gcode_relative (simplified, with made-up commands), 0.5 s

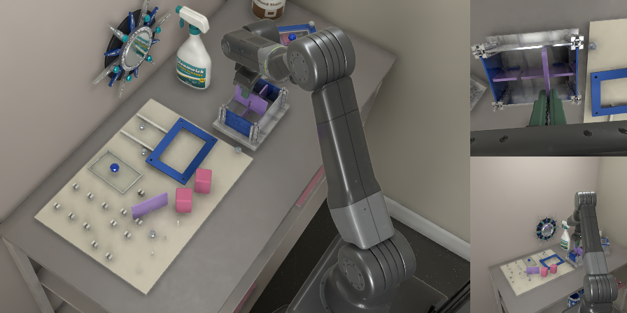R 582 -321 133, 8 0 -100, -3 100 0, 3. Base. Camera 78 642 1445, 26 -49 -83, -82 -57 8

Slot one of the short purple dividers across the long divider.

G91 G1 X3.9 Y-0.6 Z-29.0 A0.0 B4.5 C0.0 S0.1
